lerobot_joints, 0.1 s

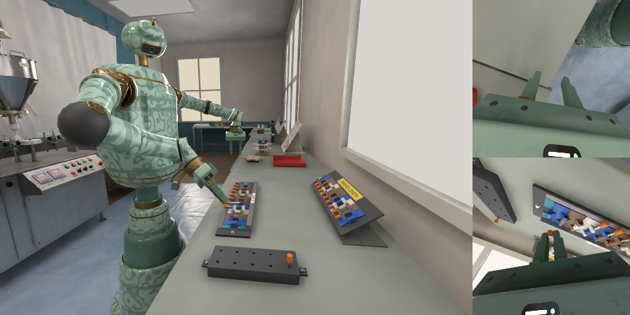R joints 61 62 -98 130 33 -88 82, 422 -273 89, 68 -11 -72, -35 81 -46, 10. L joints 68 71 -80 118 105 -97 -1, 377 339 119, -1 0 -100, -98 -21 0, 42. Torso joints 404. Base. Camera 555 -914 365, -14 97 -21, 99 14 -2
{"right_j1.pos": 61.2, "right_j2.pos": 62.3, "right_j3.pos": -98.4, "right_j4.pos": 130.4, "right_j5.pos": 32.5, "right_j6.pos": -87.9, "right_j7.pos": 82.1, "right_grip.pos": 9, "left_j1.pos": 67.6, "left_j2.pos": 70.8, "left_j3.pos": -80.2, "left_j4.pos": 117.5, "left_j5.pos": 104.6, "left_j6.pos": -96.9, "left_j7.pos": -1.4, "left_grip.pos": 38, "t1.pos": 404.4, "forward.pos": 0.0, "left.pos": 0.0, "turn_left.pos": 0.0}

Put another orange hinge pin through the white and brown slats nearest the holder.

{"right_j1.pos": 52.5, "right_j2.pos": 60.1, "right_j3.pos": -97.0, "right_j4.pos": 133.3, "right_j5.pos": 24.2, "right_j6.pos": -89.7, "right_j7.pos": 108.8, "right_grip.pos": 0, "left_j1.pos": 67.5, "left_j2.pos": 70.7, "left_j3.pos": -80.3, "left_j4.pos": 117.4, "left_j5.pos": 104.5, "left_j6.pos": -96.8, "left_j7.pos": -1.5, "left_grip.pos": 38, "t1.pos": 405.1, "forward.pos": 0.0, "left.pos": 0.1, "turn_left.pos": 0.0}
